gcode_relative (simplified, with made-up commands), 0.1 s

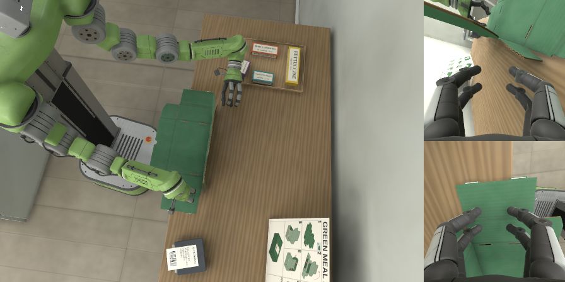R 544 -228 838, 3 5 -100, -100 -9 -4, 44, tips 19 -30 147, 18 30 147, -18 31 147, -18 -32 147. L 625 211 896, 15 -91 -40, -38 32 -87, 48, tips 19 33 147, 18 -31 147, -18 -31 147, -18 31 147. Base. Camera 712 -398 2089, -9 33 -94, 96 29 1

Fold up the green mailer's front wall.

T1 G91 G1 X-18.6 Y13.8 Z4.3 A2.0 B-0.7 C-3.2 S21.7
T1 M100 (thumb) 0.0 3.4 0.0
T1 M100 (index) 0.0 -3.2 0.1
T1 M100 (middle) 0.0 -3.1 0.1
T1 M100 (ring) 0.0 2.5 0.0
T2 G91 G1 X-17.9 Y14.1 Z0.7 A2.6 B-0.5 C-2.2 S77.3
T2 M100 (thumb) 0.0 3.2 0.0
T2 M100 (index) 0.0 -3.6 0.1
T2 M100 (middle) 0.0 -3.8 0.1
T2 M100 (ring) 0.0 3.6 0.1
